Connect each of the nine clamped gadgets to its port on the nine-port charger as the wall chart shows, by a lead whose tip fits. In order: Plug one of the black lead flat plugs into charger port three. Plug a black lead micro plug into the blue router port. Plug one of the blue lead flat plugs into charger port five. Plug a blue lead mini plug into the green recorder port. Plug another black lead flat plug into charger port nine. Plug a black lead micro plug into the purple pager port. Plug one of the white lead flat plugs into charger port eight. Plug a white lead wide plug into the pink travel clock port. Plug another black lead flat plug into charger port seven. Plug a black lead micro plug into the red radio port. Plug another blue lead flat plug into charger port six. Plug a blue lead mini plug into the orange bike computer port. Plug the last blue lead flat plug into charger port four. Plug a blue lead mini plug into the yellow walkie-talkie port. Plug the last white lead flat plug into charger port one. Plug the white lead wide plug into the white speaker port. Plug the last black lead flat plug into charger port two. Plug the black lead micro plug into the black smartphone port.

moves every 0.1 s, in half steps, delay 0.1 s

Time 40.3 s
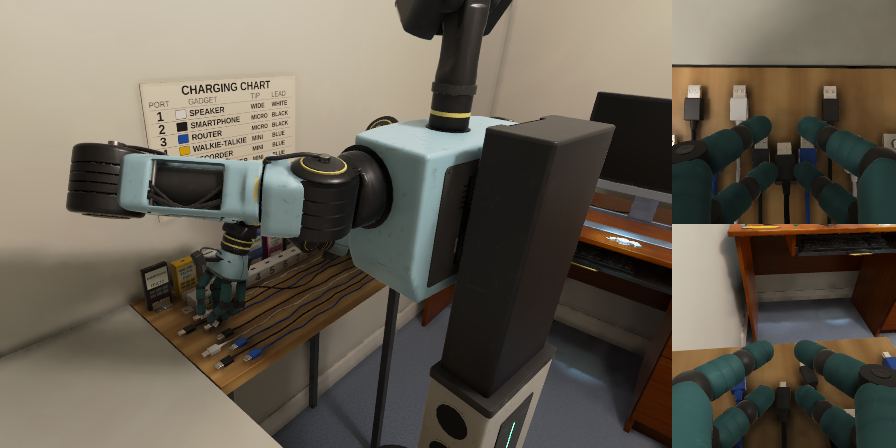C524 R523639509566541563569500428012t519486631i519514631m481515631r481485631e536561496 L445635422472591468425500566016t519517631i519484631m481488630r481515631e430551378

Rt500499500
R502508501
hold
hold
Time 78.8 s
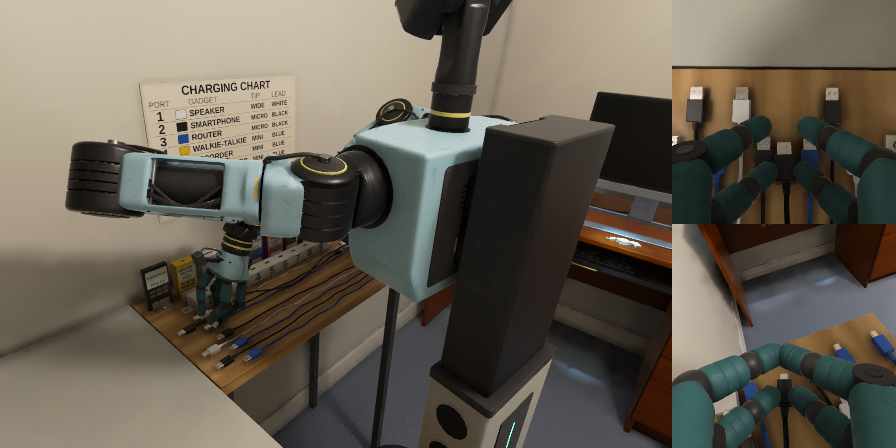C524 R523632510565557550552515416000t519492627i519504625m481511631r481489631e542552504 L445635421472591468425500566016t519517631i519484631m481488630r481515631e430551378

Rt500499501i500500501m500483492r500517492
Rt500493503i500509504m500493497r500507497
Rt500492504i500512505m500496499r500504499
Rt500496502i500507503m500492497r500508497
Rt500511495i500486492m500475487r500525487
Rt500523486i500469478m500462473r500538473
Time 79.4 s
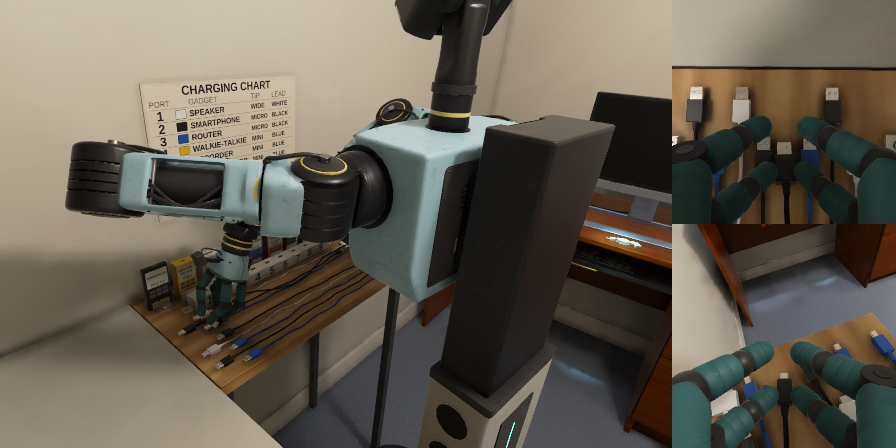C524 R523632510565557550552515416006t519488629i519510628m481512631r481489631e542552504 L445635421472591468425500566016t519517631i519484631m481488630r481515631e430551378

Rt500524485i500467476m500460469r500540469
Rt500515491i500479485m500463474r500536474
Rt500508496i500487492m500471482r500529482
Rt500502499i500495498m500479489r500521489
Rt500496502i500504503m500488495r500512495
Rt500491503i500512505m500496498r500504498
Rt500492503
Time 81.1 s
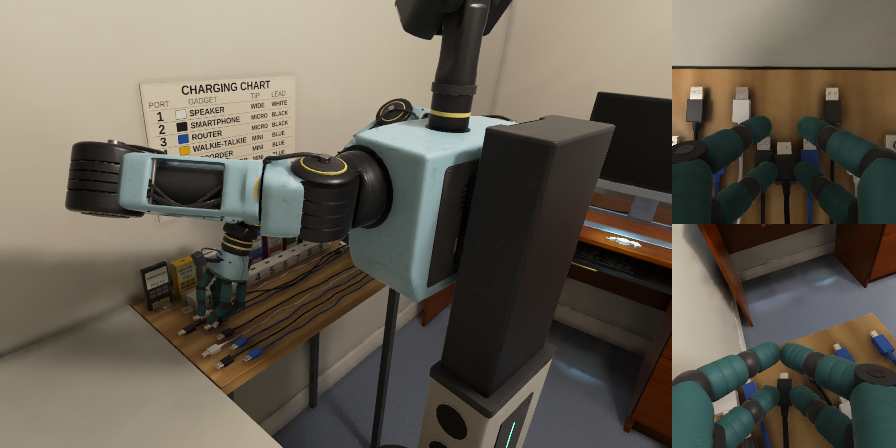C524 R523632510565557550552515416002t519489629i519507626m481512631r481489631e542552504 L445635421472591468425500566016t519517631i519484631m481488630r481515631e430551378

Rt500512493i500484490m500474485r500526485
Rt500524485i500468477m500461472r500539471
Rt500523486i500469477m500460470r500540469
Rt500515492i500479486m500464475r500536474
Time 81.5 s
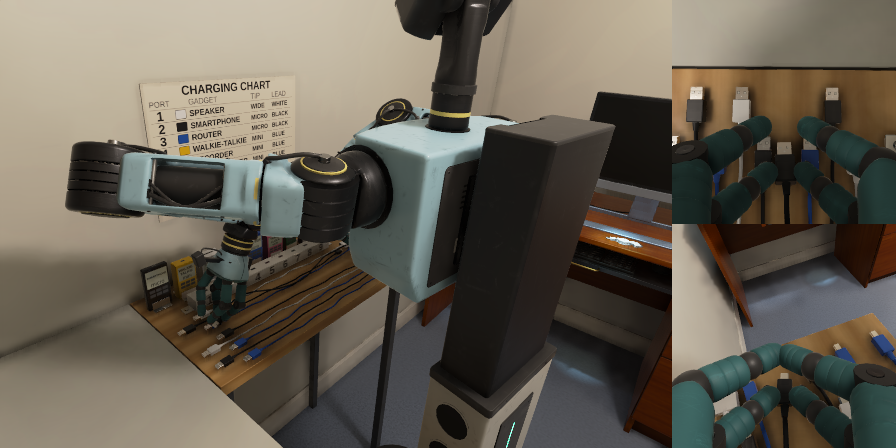C524 R523632510565557550552515416000t519493626i519503624m481511630r481489631e542552504 L445635421472591468425500566016t519517631i519484631m481488630r481515631e430551378

Rt500508496i500487493m500471482r500529482
Rt500502499i500496498m500479489r500521489
Rt500496502i500505503m500488495r500512495
Rt500491504i500512505m500496499r500504499
hold
Rt500503499i500496498m500483492r500517492
Rt500518491i500476486m500468481r500532480
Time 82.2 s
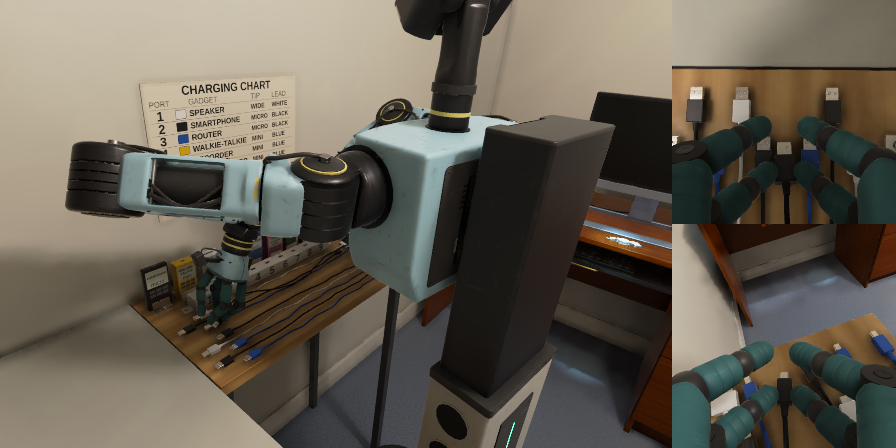C524 R523632510565557550552515416010t519486630i519512628m481512631r481488631e542552504 L445635421472591468425500566016t519517631i519484631m481488630r481515631e430551378

Rt500526484i500465475m500459469r500541468
Rt500520488i500473480m500460470r500540469
Rt500512493i500483489m500467478r500533478
Rt500506497i500492495m500475485r500526485
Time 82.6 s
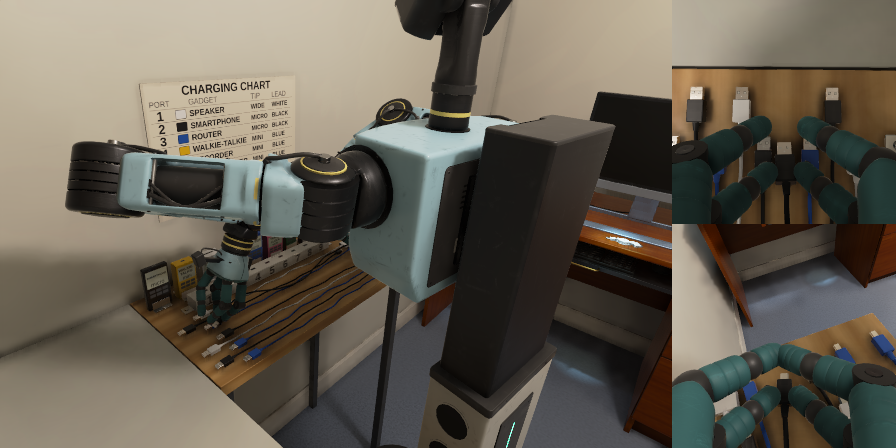C524 R523632510565557550552515416000t519493626i519503624m481511631r481490631e542552504 L445635421472591468425500566016t519517631i519484631m481488630r481515631e430551378

Rt500500501i500500501m500483492r500517492
Rt500494503i500509504m500493497r500508497
Rt500492503i500512505m500496498r500504498
hold
Rt500508496i500489495m500478489r500522489
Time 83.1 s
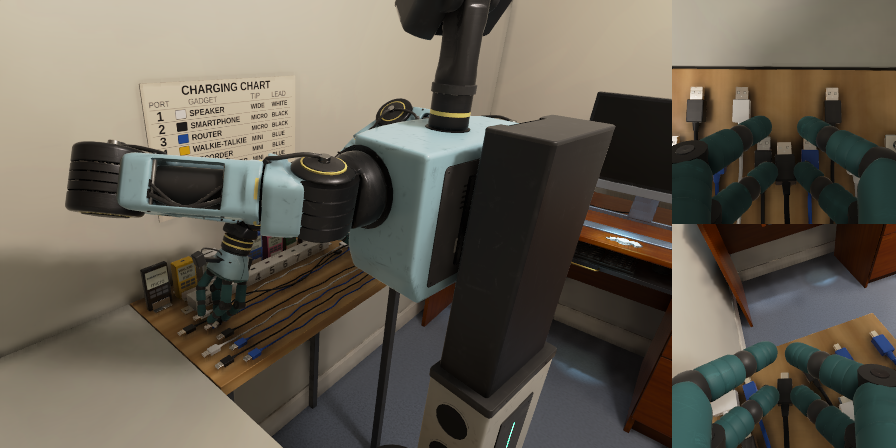C524 R523632510565557550552515416008t519487629i519511628m481513631r481488631e542552504 L445635421472591468425500566016t519517631i519484631m481488630r481515631e430551378

Rt500521488i500471481m500464476r500535476
Rt500525485i500465475m500460470r500540469
Rt500518489i500475481r500539470
Rt500511494i500483489m500475482r500525482
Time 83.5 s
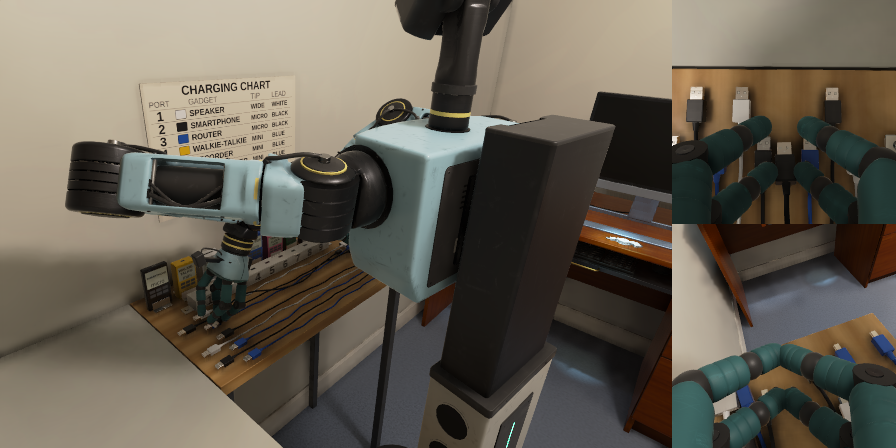C524 R523632510565557550552515416000t519493626i519503624m481505628r481496628e542552504 L445635421472591468425500566016t519517631i519484631m481488630r481515631e430551378

Rt500505498i500491495m500483489r500517489
Rt500489506i500513507m500507503r500493503
Ri500514507r500492503
Ri500512506m500507503
Rt500498501i500506502m500504501
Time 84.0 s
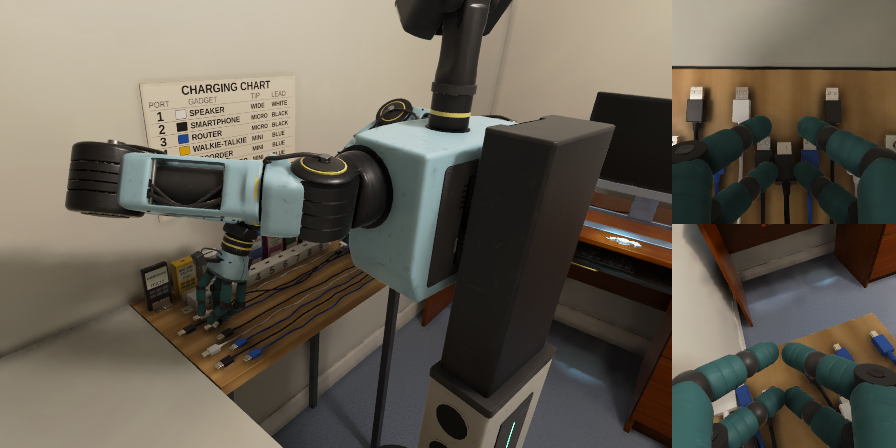C524 R523632510565557550552515416007t519486630i519510628m481508630r481492630e542552504 L445635421472591468425500566016t519517631i519484631m481488630r481515631e430551378

Rt500502500i500501501m500501501r500499501
Rt500503500i500504500
Rt500504500i500503500m500499500r500501500
Rt500500499i500501499
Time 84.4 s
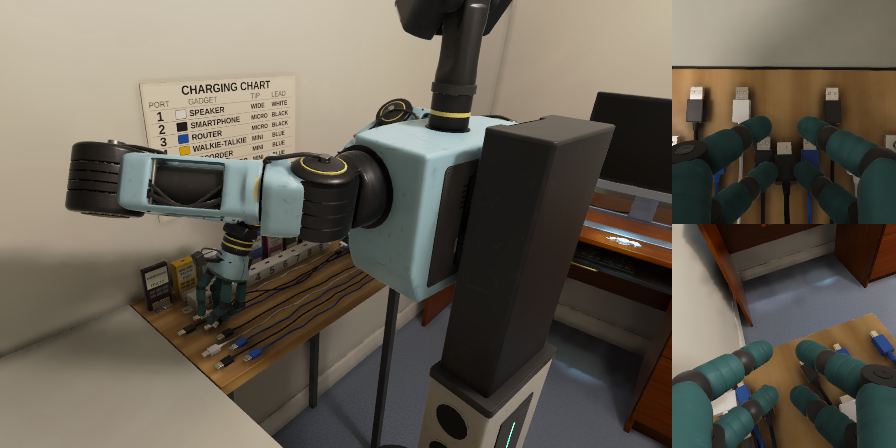C524 R523632510565557550552515416015t519485631i519517631m481512631r481488631e542552504 L445635421472591468425500566016t519517631i519484631m481488630r481515631e430551378

Rt500509496i500485494m500485493r500515493
Rt500498500i500500501m500499500r500501500
Rt500498501i500500502
Ri500504503
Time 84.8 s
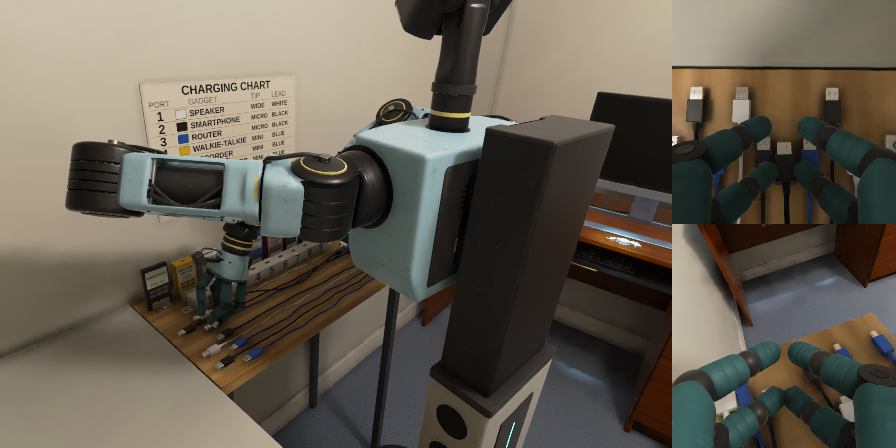C524 R523632510565557550552515416007t519489630i519512629m481507630r481493630e542552504 L445635421472591468425500566016t519517631i519484631m481488630r481515631e430551378

hold
Ri500499500
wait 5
Rm500505500r500495500
hold
hold
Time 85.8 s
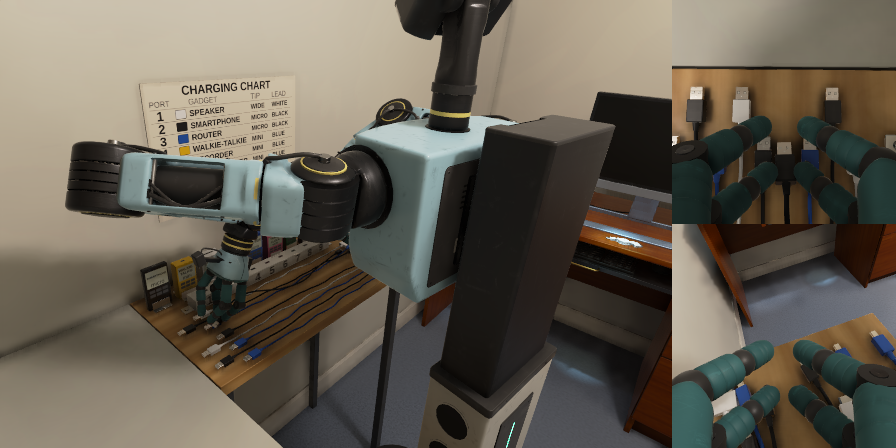C524 R523632510565557550552515416012t519486631i519514631m481512631r481488631e542552504 L445635421472591468425500566016t519517631i519484631m481488630r481515631e430551378

hold
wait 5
R498506501494492498500i500501500
R493512504488482497500
R488516505485474496500
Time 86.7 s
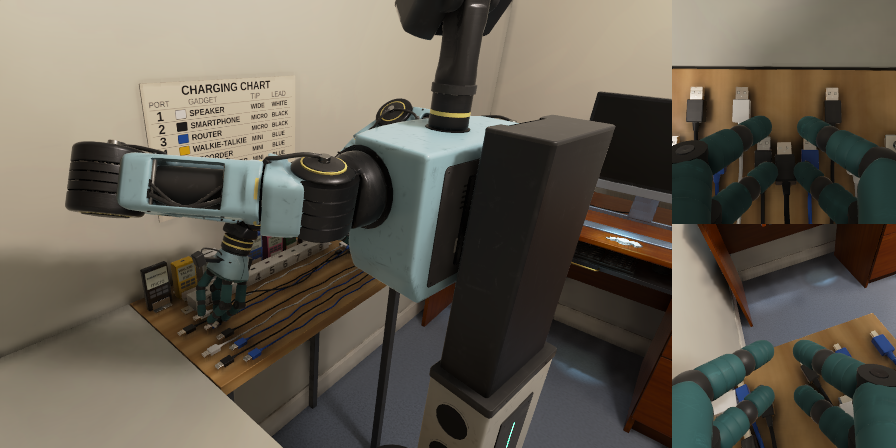C524 R523632510565558550553514416012t519486631i519514631m481515631r481485631e542552504 L445635421472591468425500566016t519517631i519484631m481488630r481515631e430551378

R488518507485472496500e493498494
R488520505485472496500
R488518507485474494500
R491520504488482497500
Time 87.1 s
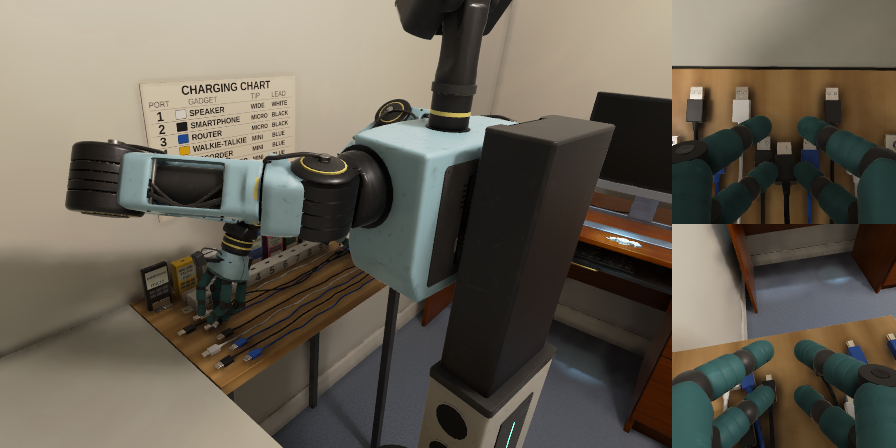C524 R520636511558560554565505425013t519486631i519515631m481515631r481485631e542552503 L445635421472591468425500566016t519517631i519484631m481488630r481515631e430551378

R496522501
R502524501
R504522499
R510514495
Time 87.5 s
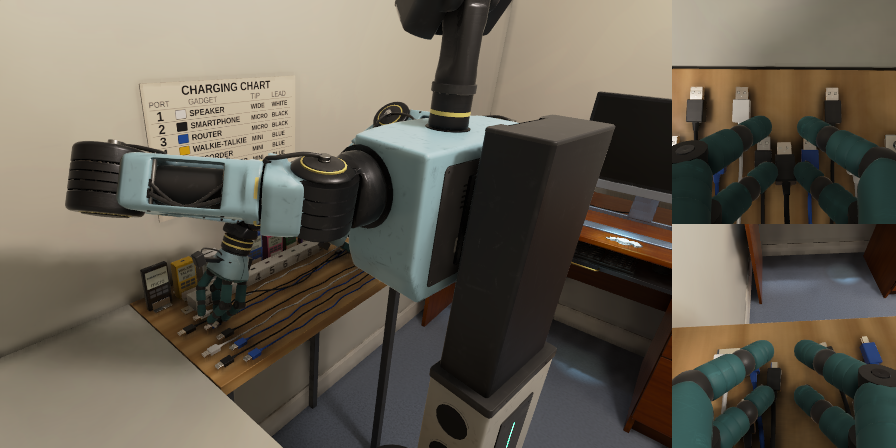C524 R518640511555562556571500430013t519486631i519515631m481515631r481485631e541554503 L445635421472591468425500566016t519517631i519484631m481488630r481515631e430551378

R517506490
R525504486500500500500r500501500
R527500487
R517486492
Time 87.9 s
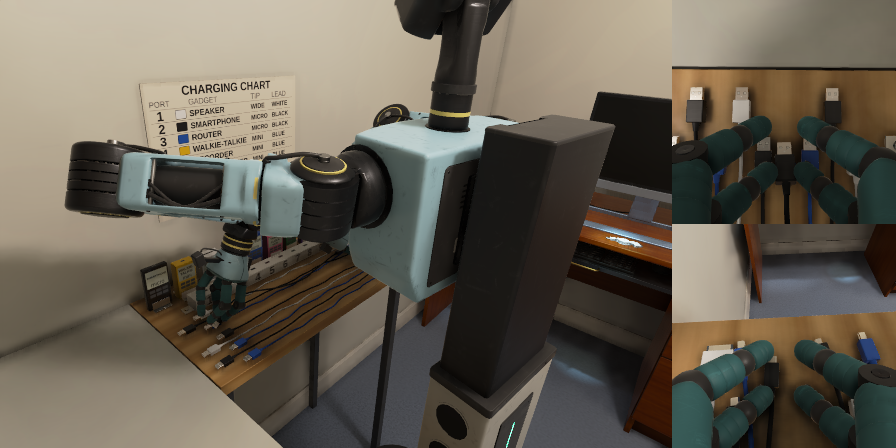C524 R520641510555562556571500430013t519486631i519515631m481515631r481484631e541555503 L445635421472591468425500566016t519517631i519484631m481488630r481515631e430551378

R509474498501500498500r500502500
R503472505511494491500
R502482507520488483500
R502488507528482477500
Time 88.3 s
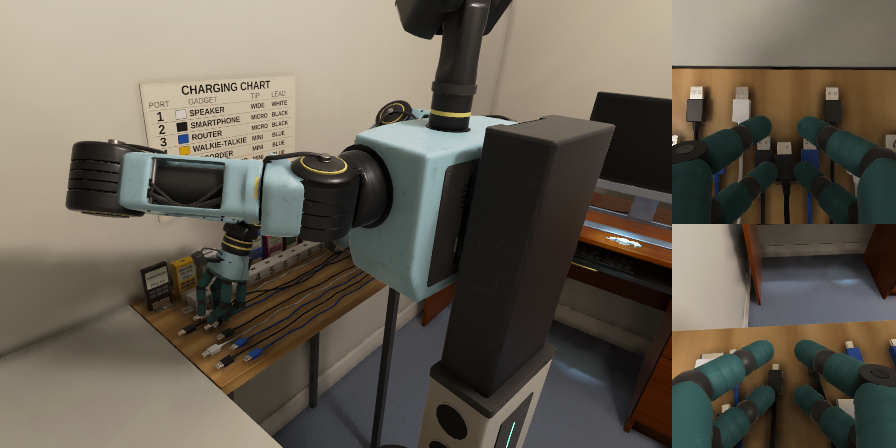C524 R522638510555561557572500431013t519486631i519515631m481515631r481486631e542553504 L445635421472590468425500566016t519517631i519484631m481488630r481515631e430551378

R503492505530482475500
R503494503522486481500
hold
hold
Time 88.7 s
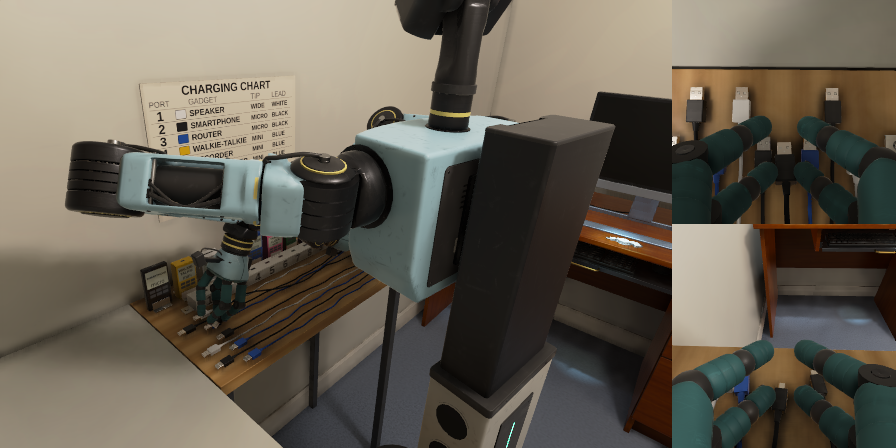C524 R522636511556542572579500439013t519486631i519515631m481515631r481486631e536557498 L445635421472591468425500566016t519517631i519484631m481488630r481515631e430551378

hold
R501504504500516500500
R498508508500528500500
R498516508500528500500
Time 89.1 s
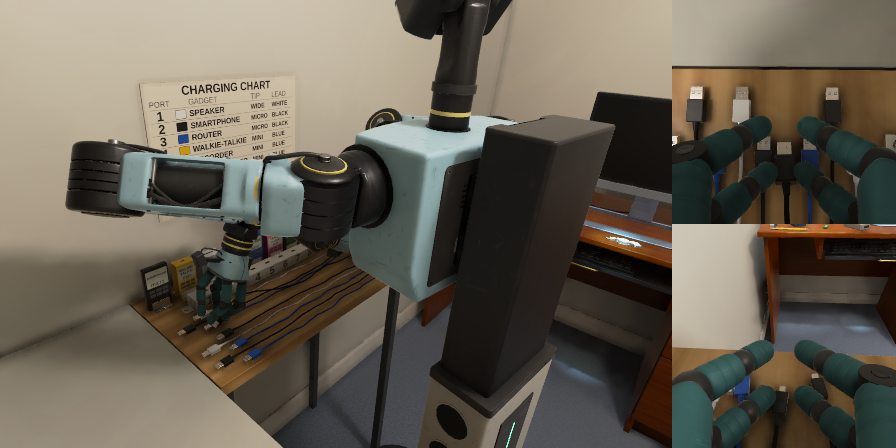C524 R522636511557541571578500437013t519486631i519515631m481515631r481486631e536557498 L445635421472591468425500566016t519517631i519484631m481488630r481515631e430551378

R499522504e493524488
R502526501
R502524499
R504518499
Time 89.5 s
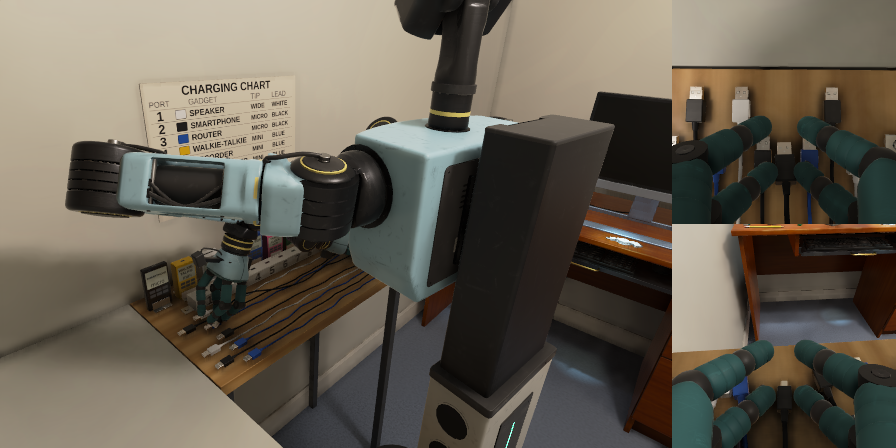C524 R522640512566541563570500428013t519486631i519515631m481515631r481486631e535562496 L445635421472591468425500566016t519517631i519484631m481488630r481515631e430551378

hold
Rr500499500
hold
hold
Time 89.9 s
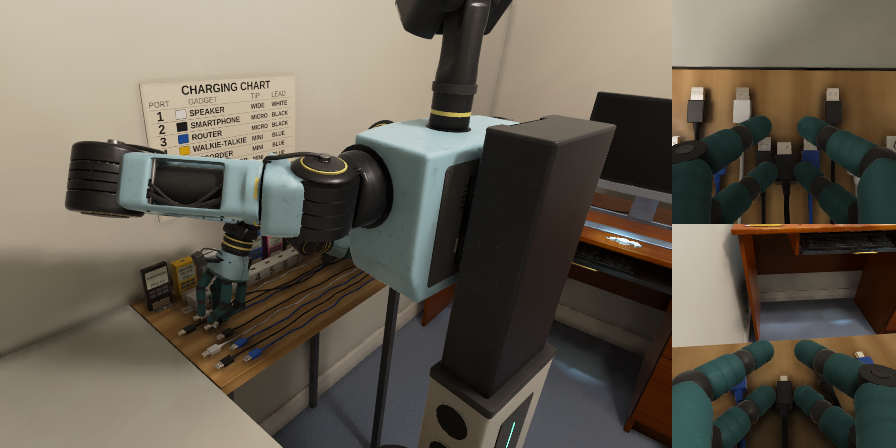C524 R522642512566540564570500428013t519486631i519515631m481515631r481486631e535564495 L445635421472591468425500566016t519517631i519484631m481488630r481515631e430551378

R502504501m500484493r500516493
hold
Rm500486494
Rr499513495
Rr499512495
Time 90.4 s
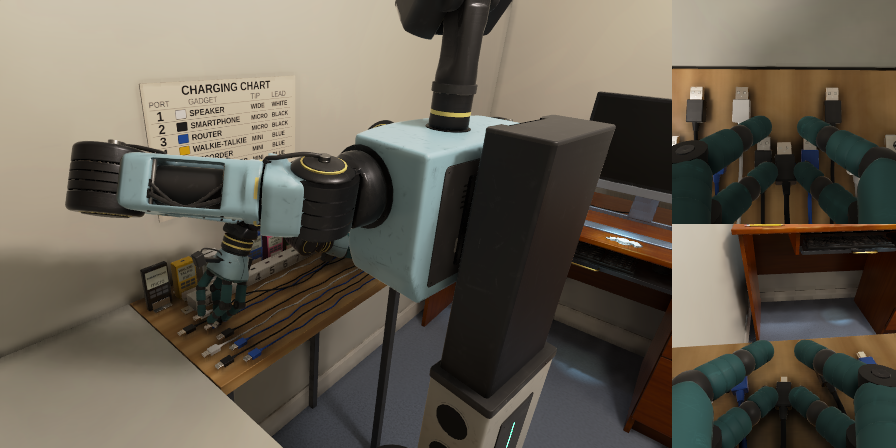C524 R522642512565540564570500428013t519486631i519515631m481511629r481488630e535564495 L445635421472591468425500566016t519517631i519484631m481488630r481515631e430551378

Rr499512495
Rr499512496
Rr498511496
Rr498511496
Rr498511496
Rr498511496
Rr498510496
Rr497510496
R502502499499500502500r497510496
R503490497500504508500m501489496r497509497
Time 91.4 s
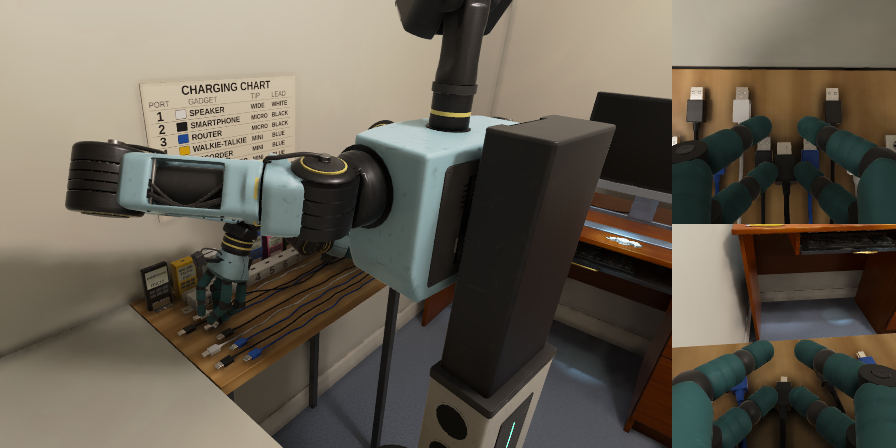C524 R522642512565541564570500428013t519486631i519515631m481511629r481488630e535564495 L445635421472591468425500566016t519517631i519484631m481488630r481515631e430551378

R503474497498508514500m501489496r497509497
R503462497498514522500m501489495r496510496
R504458495499520527500m501489495r496511496
R506458495499522531500m501489495r496511495
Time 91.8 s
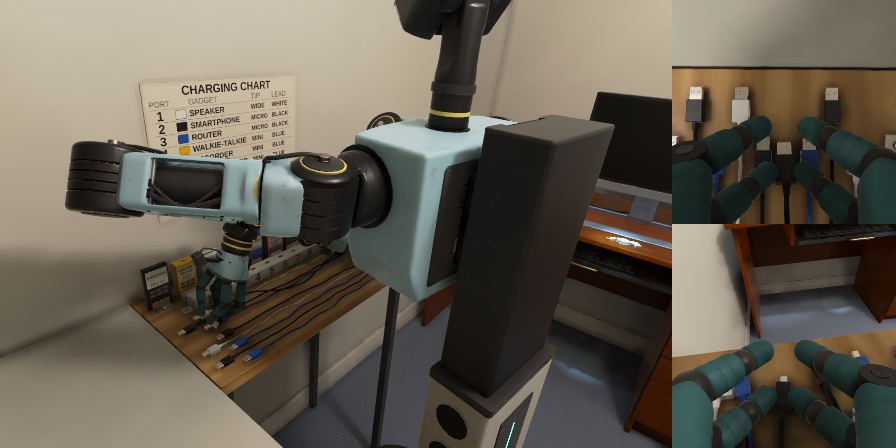C524 R522637511564549559564508424013t519486631i519515631m481510630r481487631e538557500 L445635421472591468425500566016t519517631i519484631m481488630r481515631e430551378

R506462495500522529500m501489495r496511495
R505474497498516520500m501489496r496511496
Rm501489496r496511496
R502496501
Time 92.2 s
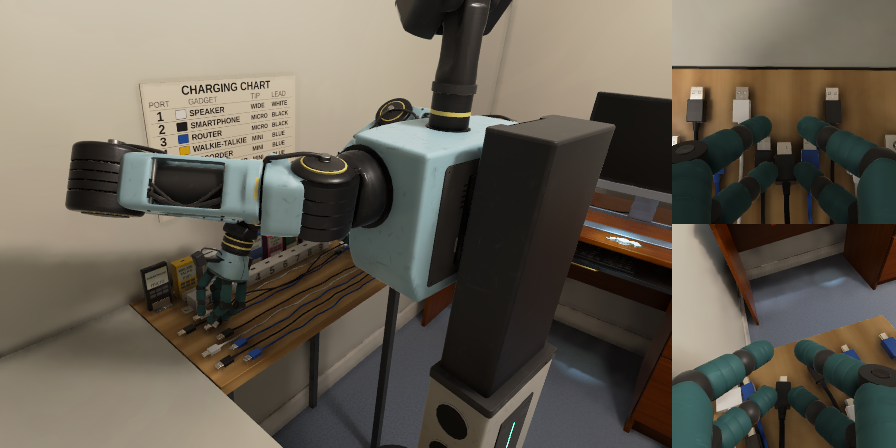C524 R522632511563557553555515418013t519486631i519515631m481511630r481487630e542552504 L445635421472591468425500566016t519517631i519484631m481488630r481515631e430551378

hold
hold
hold
R501496496501502502500 L504496501500498500500
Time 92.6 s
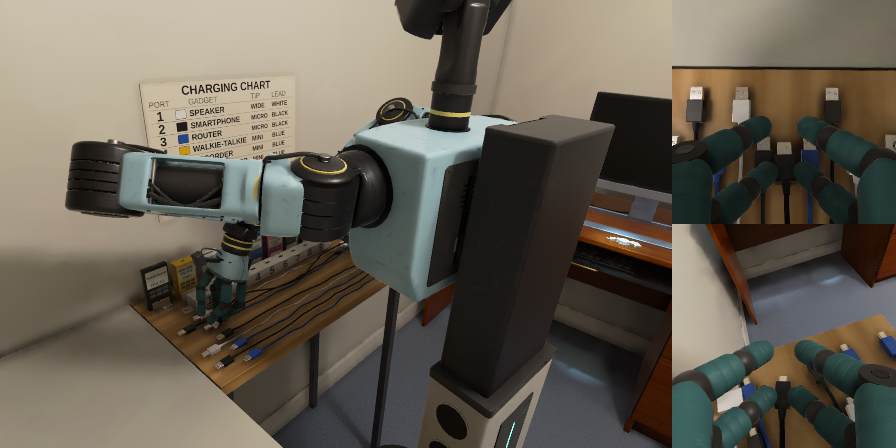C524 R522632511563558552554515417013t519486631i519515631m481510630r481487631e542552504 L445635421472591468425500566016t519517631i519484631m481488630r481515631e430551378

R490484483501508513500 L504482499506488500500
R478468469500518527500e507470504 L506468500515478500500
R469458456500524535500e511460505 L506456500520470502500
R466454451499526539500 L508452500522466502500
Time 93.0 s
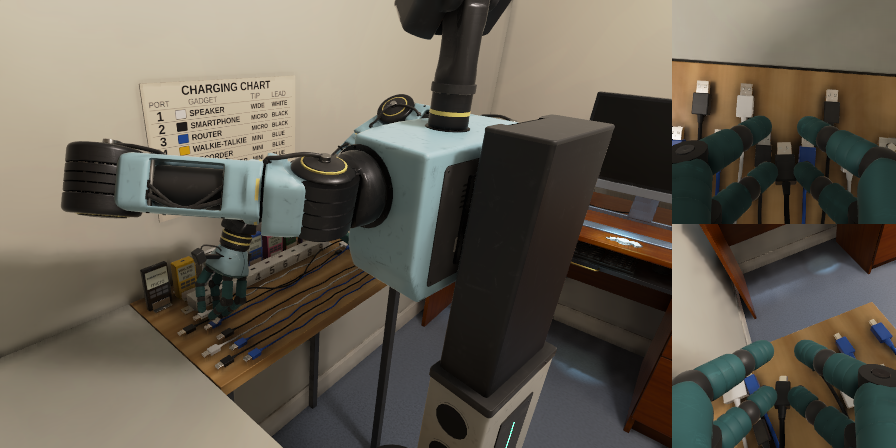C524 R519629507560563549547521414013t519486631i519515631m481510630r481487631e543550505 L446632421474592471420497560016t519517631i519484631m481488630r481515631e430550376

R466456451498526537500 L508452502522466502500
R466458453497526539500 L507454504522466502500
R464458452499528539500 L507454506522466502500
R463458450499528539500 L505454506520464502500
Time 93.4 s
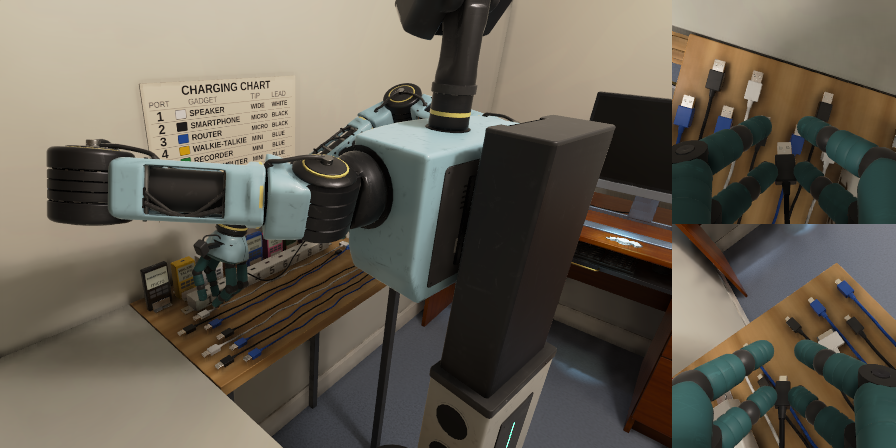C524 R513622499551577540528529408013t519486631i519515631m481510630r481487631e545543506 L447624422478595479410488541016t519517631i519484631m481488630r481515631e430549367

R461460449500528537500 L505454506521464500500
R461462449498526537500e505474497 L504454507521466500500
R460464451499526539500 L504456509522466502500
R459464448499526539500 L502456513522466502500
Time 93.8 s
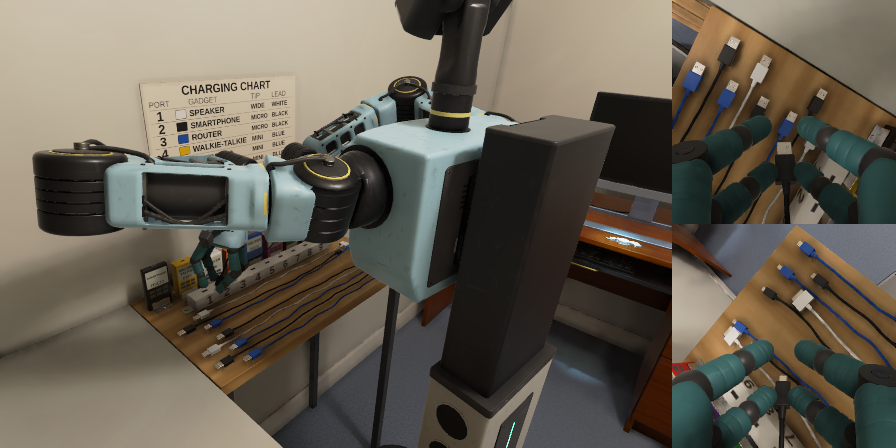C524 R505615490538587532505533406013t519486631i519515631m481510630r481487631e547539506 L447616423482598487403484519016t519517631i519484631m481488630r481515631e432548361

R456468450499528539500 L502456515522466502500
R454470449497528539500 L499456516522466502500
R450476448497526539500 L497458518522466502500
R448480450499526539500 L496458520521466500500
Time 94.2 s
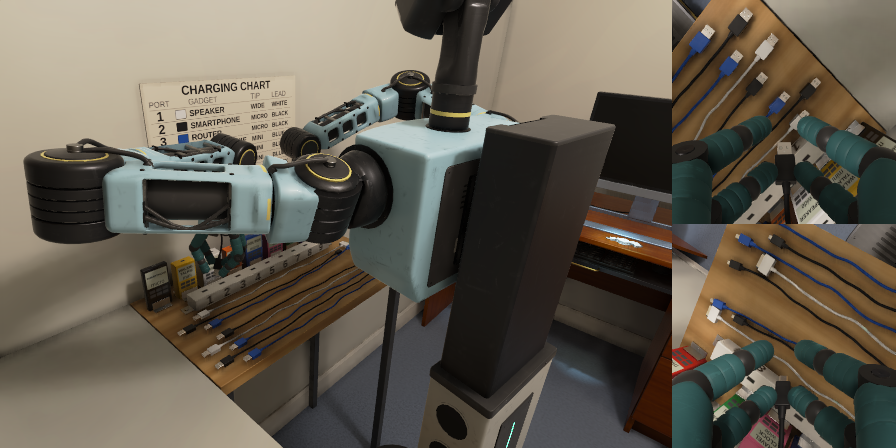C524 R496610481521594527482531407013t519486631i519515631m481510630r481487631e547535505 L447608426482598497402482497016t519517631i519484631m481488630r481515631e433547356

R442488456499526539500e486490483 L496458520521466500500
R436492463499526539500e484494483 L496458520522466502500
R431498478499526539500e485498485 L498460520522466502500
R429500492498526541500e488502490 L498460522522466502500
